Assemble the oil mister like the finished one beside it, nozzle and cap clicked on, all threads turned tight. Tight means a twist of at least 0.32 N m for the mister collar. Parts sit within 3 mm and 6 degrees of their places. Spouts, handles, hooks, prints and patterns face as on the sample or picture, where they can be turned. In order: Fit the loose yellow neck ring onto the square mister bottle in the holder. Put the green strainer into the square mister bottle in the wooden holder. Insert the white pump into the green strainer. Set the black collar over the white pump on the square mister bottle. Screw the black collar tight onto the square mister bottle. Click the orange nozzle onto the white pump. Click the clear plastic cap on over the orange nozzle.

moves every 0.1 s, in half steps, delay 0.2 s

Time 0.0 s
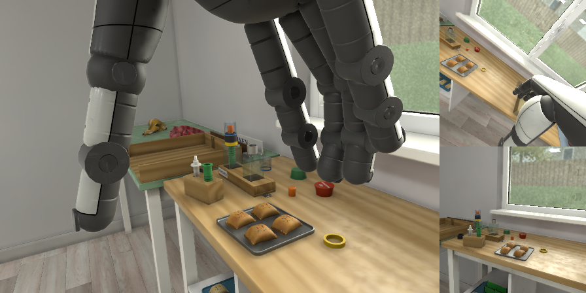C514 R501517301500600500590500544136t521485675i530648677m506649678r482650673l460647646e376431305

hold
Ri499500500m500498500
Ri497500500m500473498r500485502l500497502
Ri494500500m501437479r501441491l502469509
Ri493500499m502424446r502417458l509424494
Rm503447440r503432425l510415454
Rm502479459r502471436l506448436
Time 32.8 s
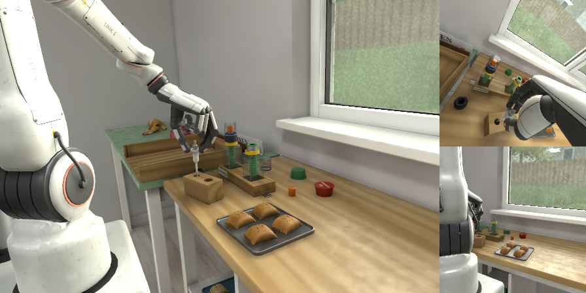C514 R478552469499600503599501510023t521545676i534590678m509588677r486560580l469559573e426452364

R575428508498502499500
R595452512
R607470514498500499500
R607484514497500497500
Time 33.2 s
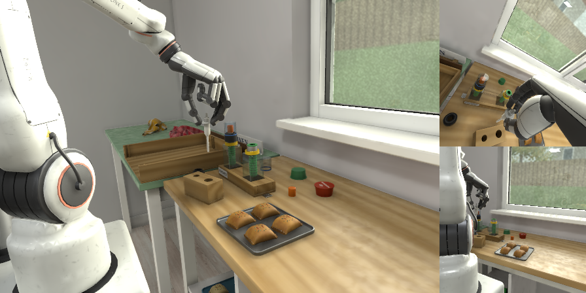C514 R490533470499600502600501509023t521545676i534591678m509588677r486561579l469560572e426452363

R603488513
R588490508
R565492506
R538496503
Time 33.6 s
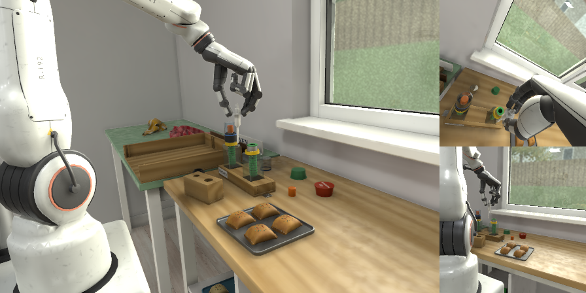C514 R510530474498600500600502510023t521545676i534591678m509588677r486561579l469560572e430452375

hold
R501498498
R499498497499500497500
hold
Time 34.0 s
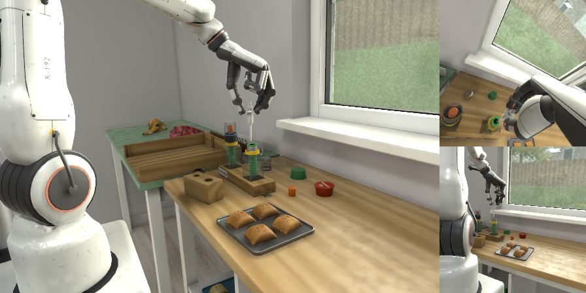C514 R520529475499600500600501510023t521545676i534591678m509588677r486561579l469560572e434453379

hold
hold
R499498497
hold
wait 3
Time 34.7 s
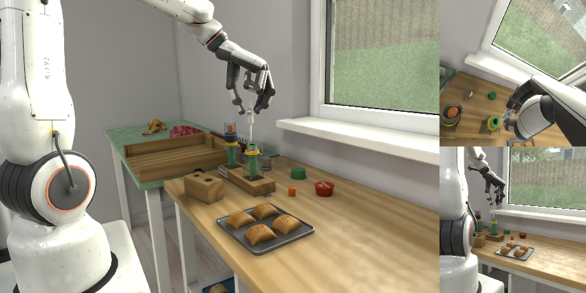C514 R520529475500600500600500510023t521545676i534591678m509588677r486561579l469560572e434453379

R499498497
hold
R499496497
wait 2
R503510497502500501500t502510498i498492498m500496499
R505522498501500503500
R503526497
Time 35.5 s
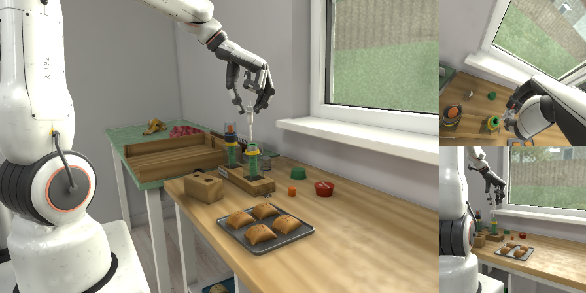C514 R520529475500600500600500510023t521545676i534591678m509588677r486561579l469560572e434453379

R501524498
R499532497
R499544497
R498546499
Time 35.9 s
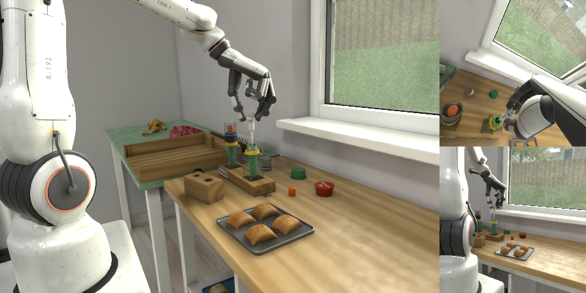C514 R520534475499600500600501509023t521544677i533590678m509588677r486561579l469560572e434453380

R498542499
R501536498
R502532496
R499534497
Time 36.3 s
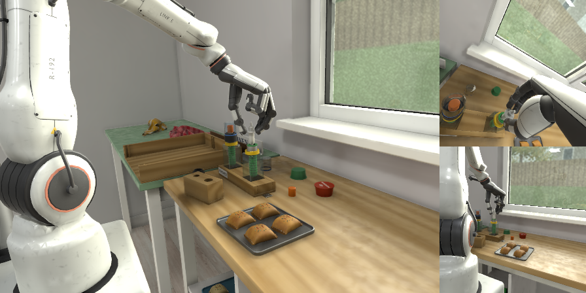C514 R520546475499600500600501509023t521544677i533590678m509588677r486561579l469560572e436453382

R499536497
R499530497
R499516497
R499506497
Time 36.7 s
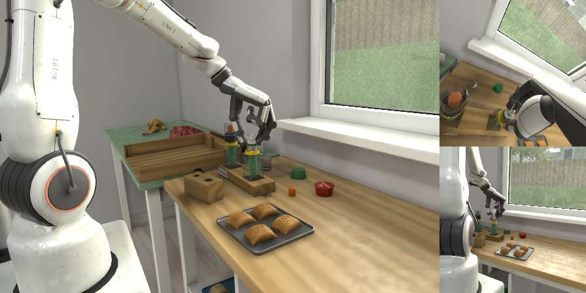C514 R520553475499600500600501510023t521544677i533590678m509588677r486561579l469560572e437454384

hold
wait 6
Rt501507498i500495498m500498499
R499500497t500502500i500499500m500499500
R499498497t500499500i500501500m500501500
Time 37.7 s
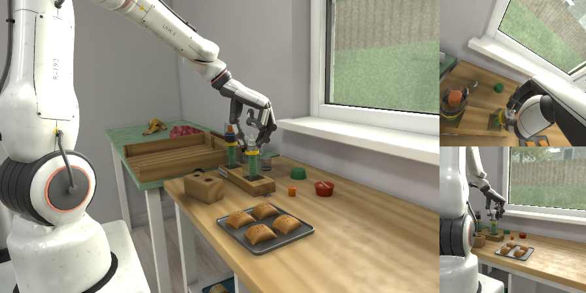C514 R520555475499600500600501509023t521544677i533590678m509588677r486561579l469560572e437454385

R499494497t500499500i499502500m500502500
R499476497t500498500i500502500m500503500
R499454497t500498500i500503500m500503500
R496426500t500495500i500505500m500505500r500499502l500499502
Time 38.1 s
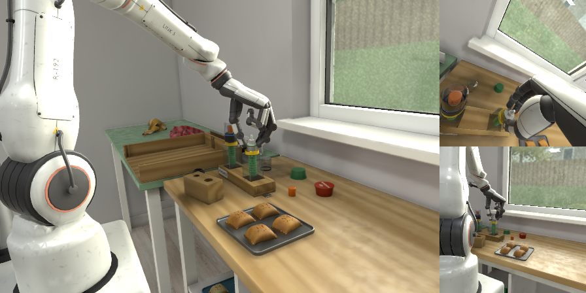C514 R520554475499600500600501509027t521542677i533592678m509589677r486561579l469560572e437454385

R490412504500496500500t500498500i500501500m500502501r500500505l501496504
R469424517500490500500t500494500i500505500m500506501r500498505l501498505
R446450531500486500500t500493499i500505500m500507500r500497509l501498508
R427482545500482500500
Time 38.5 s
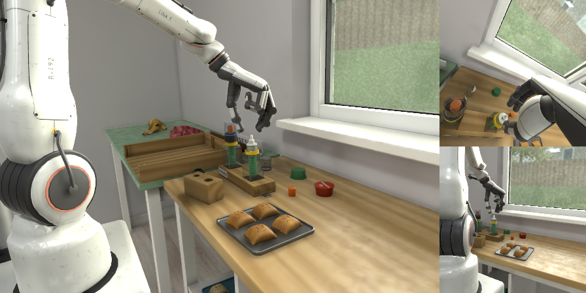C514 R520543475499600500600501510034t521539677i533596678m509593677r486560581l468559573e435453381

R414504555500478500500r500501505l501499506
R409518557500474500500m500501500r500500503
R407520556500474500500r500500503
R407524556501476503500
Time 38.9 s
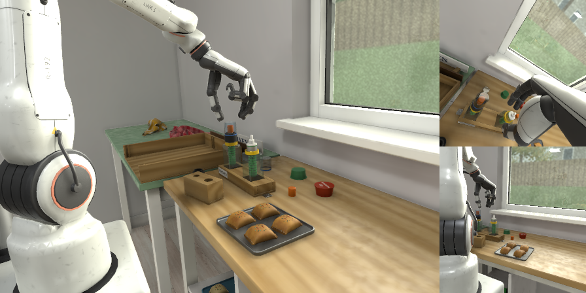C514 R504535485500600500597500524047t521532676i533601678m509601678r486558591l469556582e432453379

R411530556501476503500r500499501
R421548549501478503500
R435570542502482501500
R456592527504488502500
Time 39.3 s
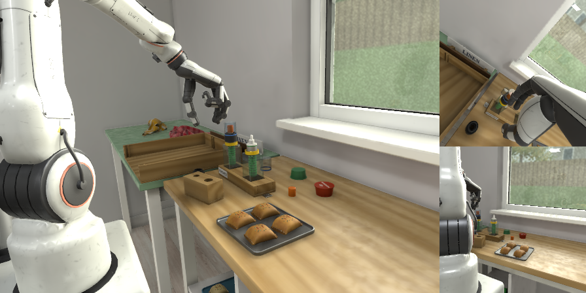C514 R484540498501600499591500542048t521532676i533601678m509601678r486558594l470556584e431453382

R478604512503492503500
R490606502
R498598499
R501576498
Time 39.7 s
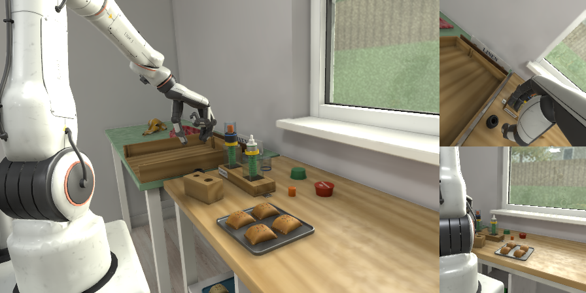C514 R474558505501600499586500551048t521532676i533601678m509601678r486557594l470556584e431454390

R502550496
R502524496
R502508496
hold
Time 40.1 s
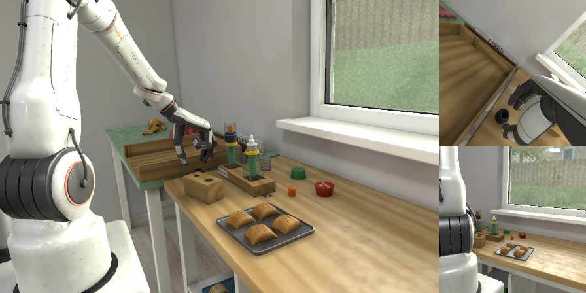C514 R473574505500600500586500551048t521532676i533601678m509601678r486557594l470556584e432457397

R499498497
hold
hold
hold
R505508504
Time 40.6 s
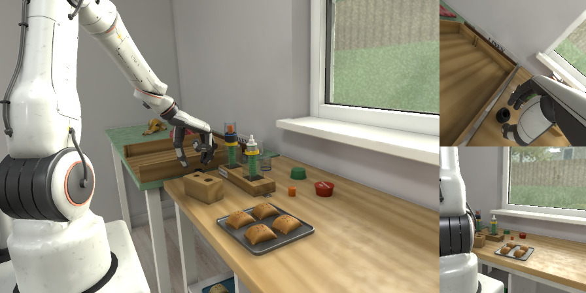C514 R473576505500600500586500551048t521532676i533601678m509601678r486557594l470556584e433457398

R510520508
R508532508
R503536503t500502500i500497500m500498500
R501532498t500504500i500495500m500496500
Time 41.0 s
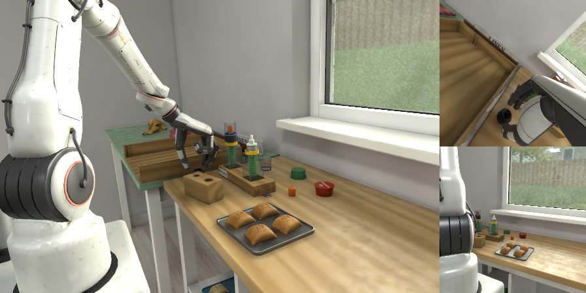C514 R474579506500600500586500551048t521532676i533601678m509601678r486557594l470556584e433457400

R499526497i500495500m500496500
R499512497t500503500i500494500m500495500
R499504497t500503500i500494500m500496500
Rt500498500i500500499m500496500
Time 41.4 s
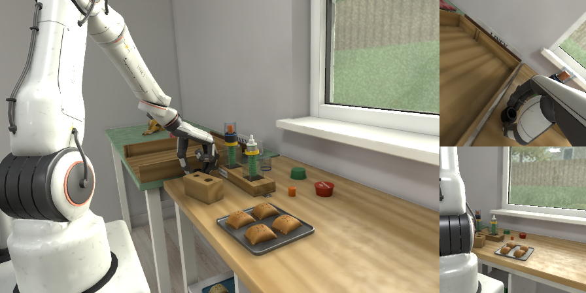C514 R475586507500600500586500551041t521535676i533596678m509597678r486557594l470556584e434459404

Ri500501499m500495500
Rt501503500i500497500m500499500
Rt501512498i499492499m500498498r500501497l500500498
R501496498i499493499m500499499r500500496l501501496
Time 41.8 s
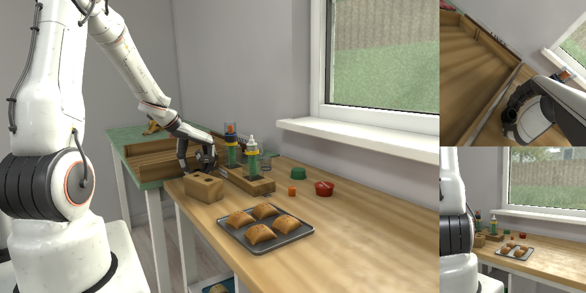C514 R475587507500600500586500551039t521533676i534595678m509593678r486557594l470556584e434459405

R501478498m500497499r500500496
R501454498t501512498i499493498m500496499r500500496l501501496
R503426497500496500500t501514497i499492498m500495498r500500496l501501497
R507404494500492500500m500495498r500501496l500501497
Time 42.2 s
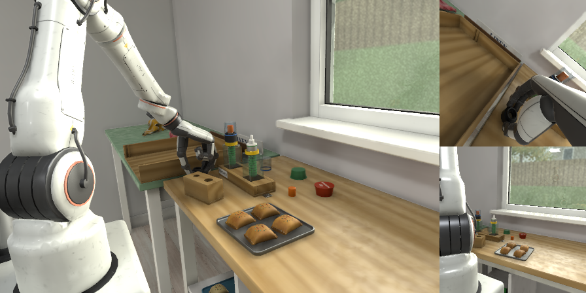C514 R475584507500600500586500551036t521536676i534593678m509593678r486557589l470557580e434459404

R512392492500484500500t501516497i499491498m500494498r499501496l500501497
R515394489500476500500t502518496i499490497m500493498r499501496l500501497
R521406485498470499500t502519495i499489497m500492497r500501496l500501497
R526416485498464499500r500501497l500501497
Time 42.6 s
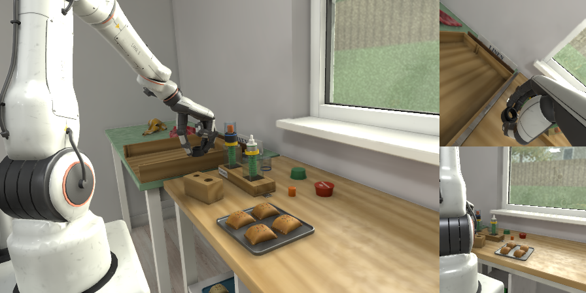C514 R476566506500600501582499557035t521536676i534593678m509593677r486558585l470558577e432455392

R527432483499462502500i498489497r500502498
R527444483499464502500r499502498
R527456483500464500500
R527462483500464500500
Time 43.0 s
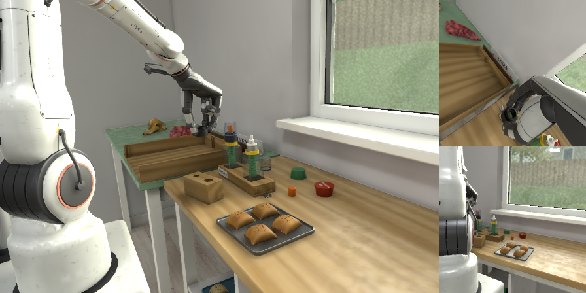C514 R482546502500600500562500578035t521536676i534593678m509592677r486560581l469559573e432453381

R528462484500462500500
R528466484500462500500
R527474481500462500500
R527478481500460500500
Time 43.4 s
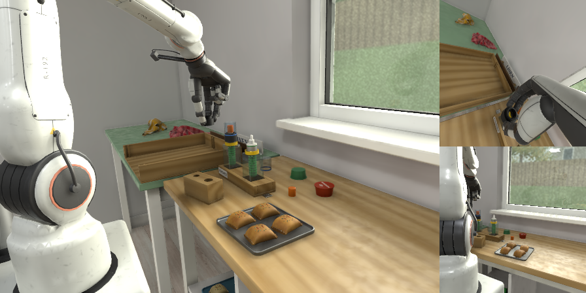C514 R488538500500600500538500593035t521536676i534593678m509592677r485560580l469559572e432452378

R527478481499460502500
R533478479499454502500
R536478476500448500500
R539480475500444500500
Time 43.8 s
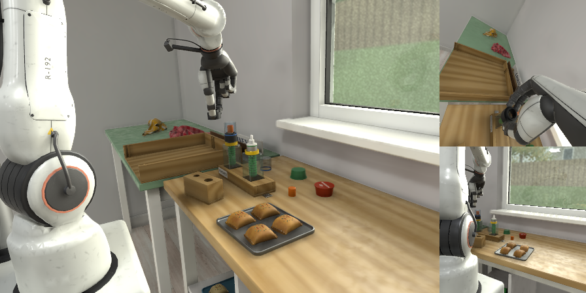C514 R493533497500600500512500599035t521536676i534593678m509592677r485560580l469559572e435453380

R543478475497438501500
R549478471497434503500
R550482469497430503500
R550488469497430501500
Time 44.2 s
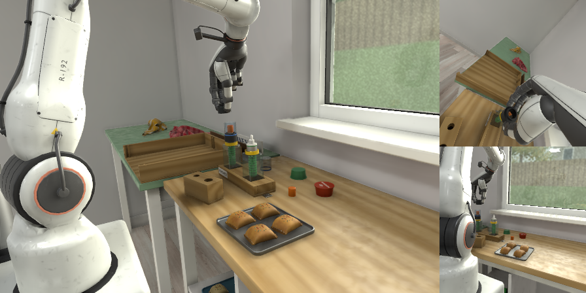C514 R501528492501600501469499595035t521536676i534593678m509592677r485560580l469559572e445455387

R553508468496432500500
R553530466495434502500
R551556467493442501500
R544574473493456501500
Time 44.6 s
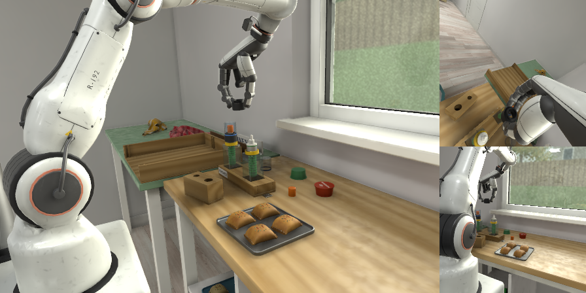C514 R513525487501600503425499566035t521536676i534593678m509592677r485560580l469559572e462465399

R530570480496472500500
R517554485496484500500
R506528490
R502510494
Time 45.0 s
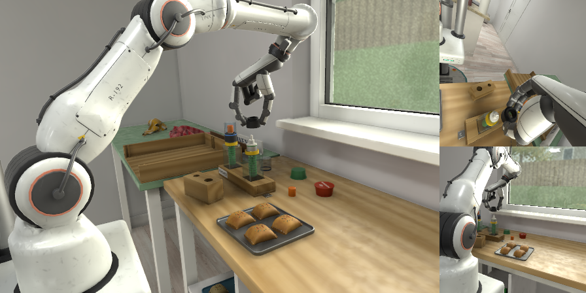C514 R523540481500600502407499535035t521536676i534593678m509592677r485560580l469559572e475476408

R500500496498500499500
hold
hold
Rt502519496i498488497m499493498r500501499
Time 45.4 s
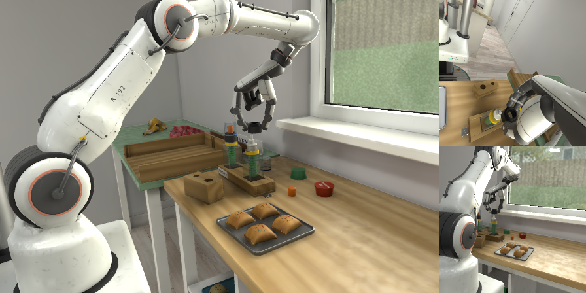C514 R523542480500600500406500534035t521536676i534593678m509592677r485560580l469559572e477478409

hold
hold
R490502487
R481508477497500501500
R481516477
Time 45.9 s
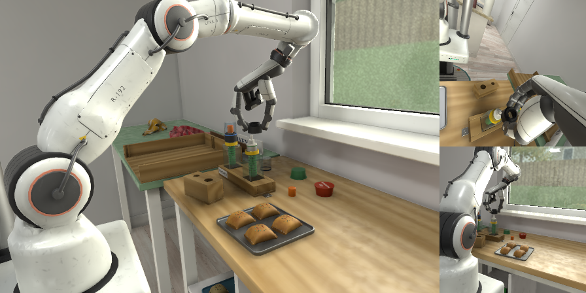C514 R523542480500600500406500534035t521536676i534593678m508592677r486561579l469559572e477478409

R489526485
R495526491
R497522497
R499518497
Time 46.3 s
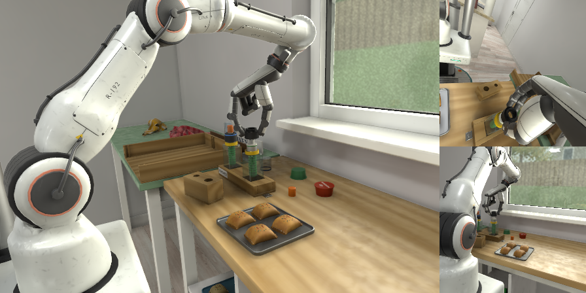C514 R520547477500600499406500534035t521536676i534593678m508592677r486561579l469559572e474474407

R499516497
R499514497
R499518497
hold
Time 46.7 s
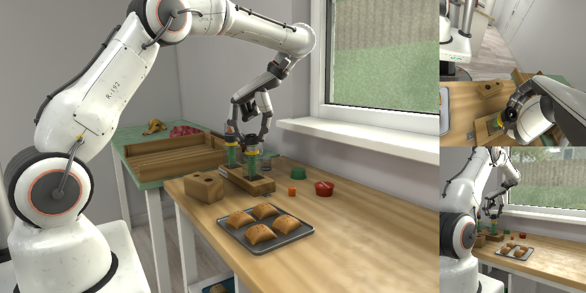C514 R520550476499600499406500534035t521537676i534593678m508593678r486561579l469559572e474475407

hold
R500504496
R500494496
R502496496i499489497m500492497
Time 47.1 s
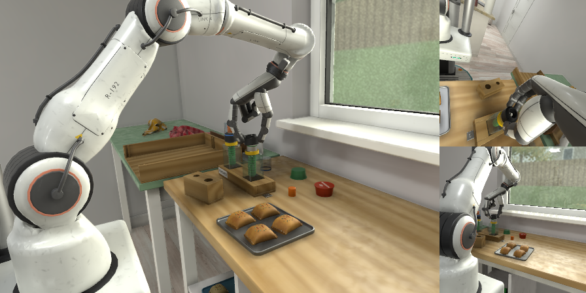C514 R520551477500600499406501534034t520537676i534593678m508593678r486561579l469559572e474475407

hold
R500502496
R499508497
R499514497
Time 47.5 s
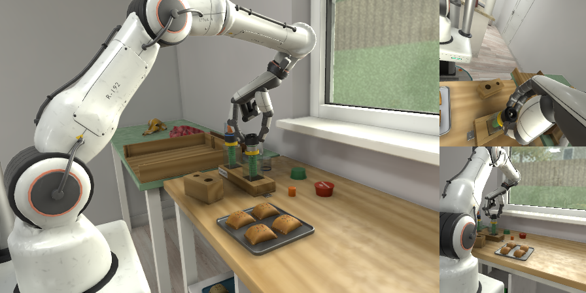C514 R520550476500600499406500534035t521537676i534593678m508593678r486561579l469559572e474475407

R499516497
R500516496
hold
hold
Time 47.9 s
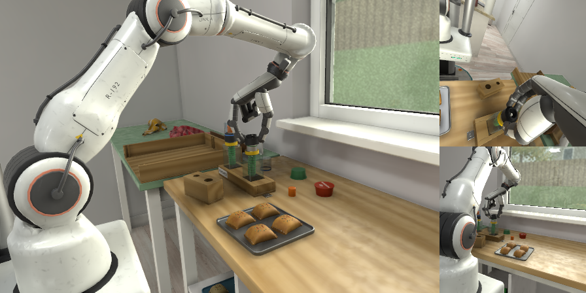C514 R520551476500600499406500534034t521537676i534593678m508593678r486561579l469559572e474475407

R499504497
R499496497
R502496496
hold
